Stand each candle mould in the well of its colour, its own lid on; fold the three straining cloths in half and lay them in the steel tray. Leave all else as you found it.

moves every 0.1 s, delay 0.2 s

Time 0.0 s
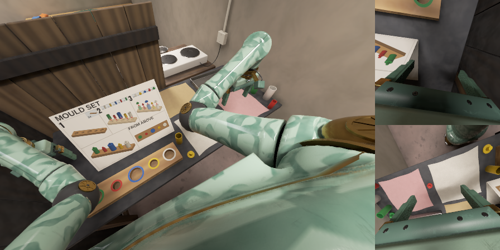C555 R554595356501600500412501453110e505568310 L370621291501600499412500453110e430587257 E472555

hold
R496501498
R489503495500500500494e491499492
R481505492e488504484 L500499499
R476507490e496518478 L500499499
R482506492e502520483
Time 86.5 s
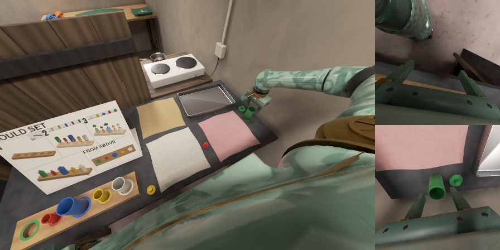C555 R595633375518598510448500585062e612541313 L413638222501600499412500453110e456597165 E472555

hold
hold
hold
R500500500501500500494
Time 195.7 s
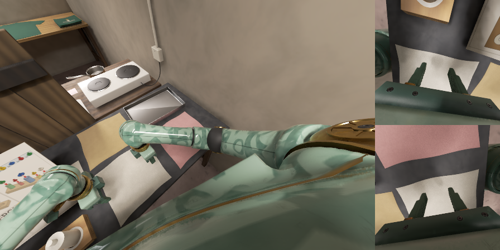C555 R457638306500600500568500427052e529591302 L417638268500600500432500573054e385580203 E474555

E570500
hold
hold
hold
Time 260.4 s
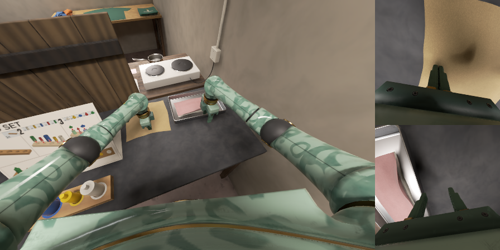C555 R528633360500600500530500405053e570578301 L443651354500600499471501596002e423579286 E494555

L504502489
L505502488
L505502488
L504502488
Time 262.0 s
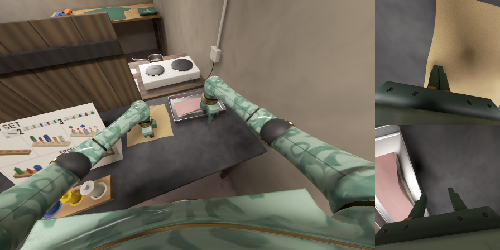C555 R528633360500600500530500405053e570578301 L449651339500600500471500596001e415586277 E494555

hold
hold
hold
L502501494
L504501488
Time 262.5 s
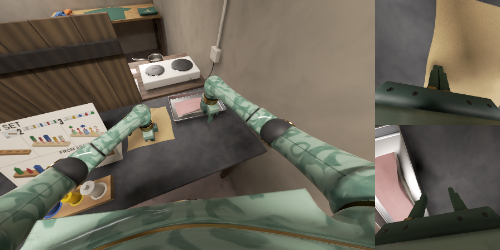C555 R528633360500600500530500405053e570578301 L451651335500600500471500596001e414588273 E494555

L507501482
L509501479
L510501475
L511501473
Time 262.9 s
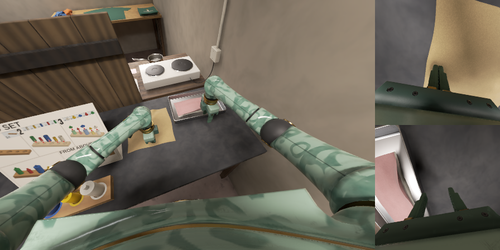C555 R528633360500600500530500405053e570578301 L452651331500600500471500596001e412589271 E494555

L511501472
L511501472
L512501472
L512501472
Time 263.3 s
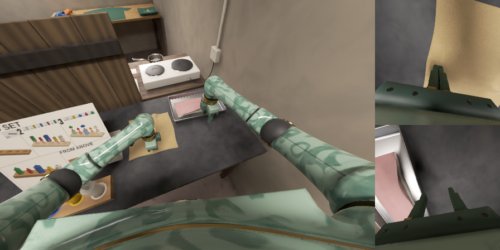C555 R528633360500600500530500405053e570578301 L457651321500600500471500596001e410592266 E494555

L512501471
L511501471
L511501472
L512501472
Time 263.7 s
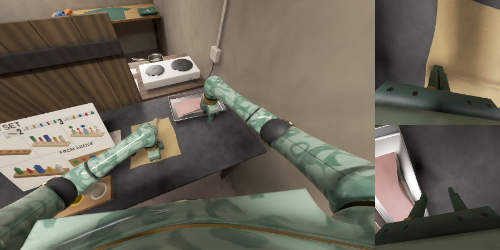C555 R528633360500600500530500405053e570578301 L462651310500600500471500596001e408594260 E494555

L512501472
L511501472
L510501474
L508500478
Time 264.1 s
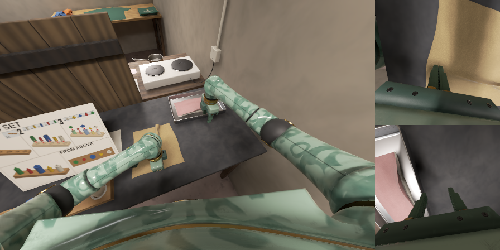C555 R528633360500600500530500405053e570578301 L466651299500600500471500596001e408596256 E494555

L507501483
L505501488
L503500493
hold
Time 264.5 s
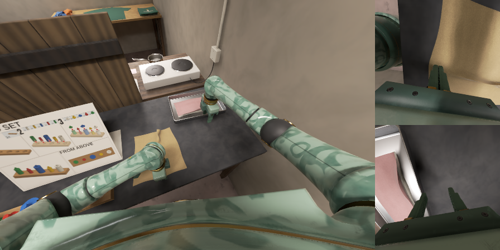C555 R528633360500600500530500405053e570578301 L470651290500600500471500596001e408598252 E494555

hold
hold
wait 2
R495500495 L499496500500500500506
R490500491500499500500 L497491500500500500510
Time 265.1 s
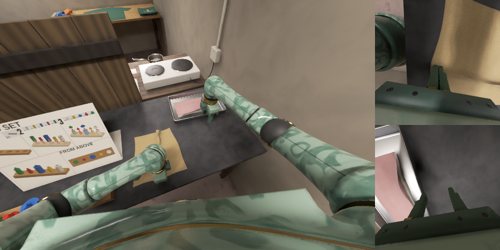C555 R528633360500600500530500405053e570578301 L471651288500600499471500596001e409598251 E494555

R483501485 L495484502500501500500e496497502
R479502481500499500500 L493480504500501500509e494496504
R475502478500498500500 L488481508500501500500
R472502476 L482484511500502500506
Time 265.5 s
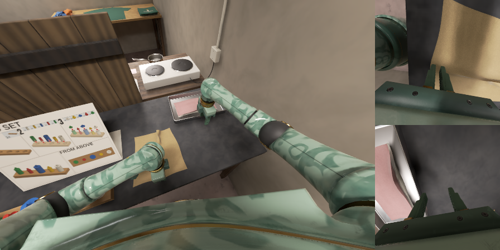C555 R523634356500600500531500405053e569579300 L469646289500600499472501596020e407598252 E494555

R471502475499498500500 L478489513
R471502475499498500500 L476494513500501500507
R471502475500498501500 L476496514500501500500
R471502475500498500500 L476496514500502500506
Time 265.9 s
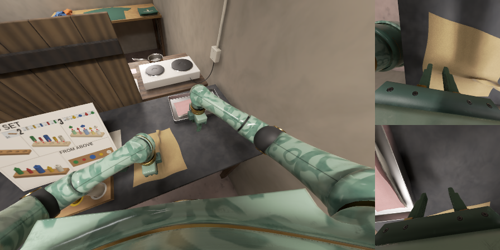C555 R511635346501600500534500406053e565583298 L461640294500600500474500597033e402594254 E494555

R471502475500498500500 L475497514
R471502475500498500500 L475497514500501500507
R471502474499498500500 L475497515500502500500
R472502475 L476497514501502500504
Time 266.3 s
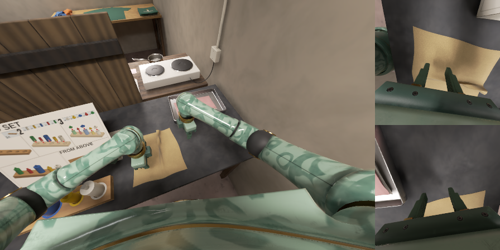C555 R499636335500600501537501407053e559585296 L451639300500600499476501597046e395589254 E494555

R476502479500498501500 L480497512
R480501483 L483497510e495496498
R486500487 L488498507500501500500e498498499
R491500491 L492499504
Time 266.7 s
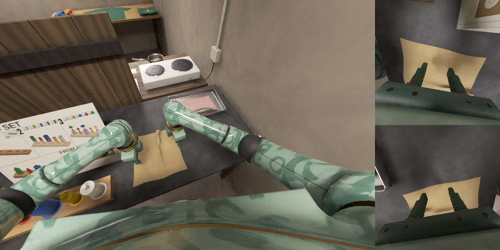C555 R488637326500600500539500408053e552587293 L441638305501600500478500598050e391586254 E494555

R495500495 L496499502
L499499501500500500503
R500500500
hold
